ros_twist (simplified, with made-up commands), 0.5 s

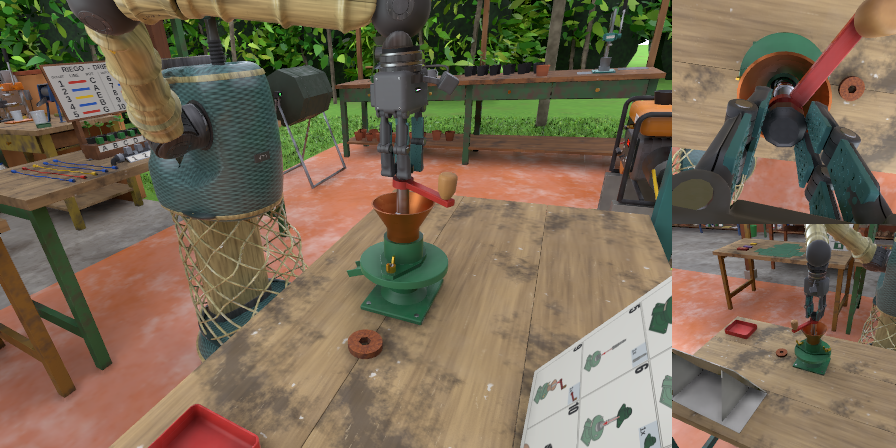R 860 -195 270, 1 0 -100, 8 -100 0, 33. Base. Camera 1207 -730 453, -63 66 -41, 74 66 -8

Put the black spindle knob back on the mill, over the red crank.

twist: {linear: {x: 0.000, y: 0.000, z: -0.002}, angular: {x: 0.00, y: 0.00, z: -1.98}}
gripper: {position: 0.000}
cmd_vel: {linear: {x: 0.000, y: 0.000}, angular: {z: 0.000}}
